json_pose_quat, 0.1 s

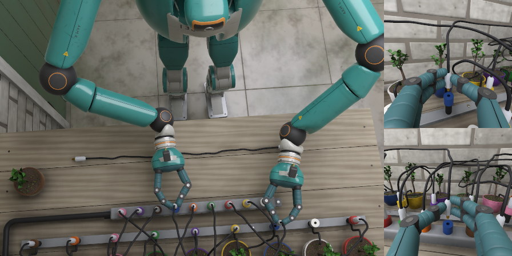R 599 -116 92, 100 9 -2, 9 -99 7, 5, tips 0 -11 144, 12 11 147, -12 11 146. L 664 160 108, 96 -27 -1, -27 -96 -5, 5, tips 0 12 144, 12 -9 146, -12 -10 146. Base. Camera 707 -79 1221, -27 2 -96, 8 100 0
{"right": {"position": [0.599, -0.116, 0.092], "rotation": [0.009, -0.712, -0.057, -0.700], "gripper": 0.005, "thumb": [0.000, -0.011, 0.144], "index": [0.012, 0.011, 0.147], "middle": [-0.012, 0.011, 0.146]}, "left": {"position": [0.664, 0.160, 0.108], "rotation": [0.078, 0.703, -0.116, 0.697], "gripper": 0.005, "thumb": [0.000, 0.012, 0.144], "index": [0.012, -0.009, 0.146], "middle": [-0.012, -0.010, 0.146]}, "base": [0.000, 0.000, 0.000]}

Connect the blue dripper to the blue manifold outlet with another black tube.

{"right": {"position": [0.600, -0.117, 0.087], "rotation": [0.007, -0.711, -0.054, -0.701], "gripper": 0.000, "thumb": [0.000, 0.012, 0.131], "index": [0.012, -0.010, 0.136], "middle": [-0.012, -0.010, 0.136]}, "left": {"position": [0.669, 0.157, 0.102], "rotation": [0.078, 0.703, -0.114, 0.698], "gripper": 0.000, "thumb": [0.000, -0.015, 0.127], "index": [0.012, 0.013, 0.134], "middle": [-0.012, 0.014, 0.134]}}
